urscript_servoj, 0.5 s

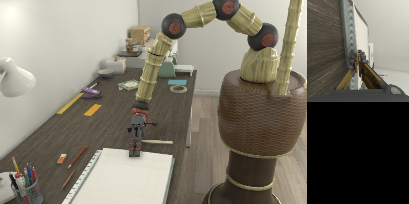R joints -11 52 46 64 87 69 -68, 548 369 31, -12 93 -35, 1 36 93, 1. Torso joints 271. Camera 272 1255 693, 19 -89 -42, -98 -20 -3
servoj([-0.1985, 0.9153, 0.8063, 1.1108, 1.5252, 1.2073, -1.1946])
rq_move(253)
set_torso([0.271])

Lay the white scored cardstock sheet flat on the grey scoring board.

servoj([-0.2009, 0.9169, 0.7994, 1.1069, 1.5150, 1.2088, -1.1837])
rq_move(224)
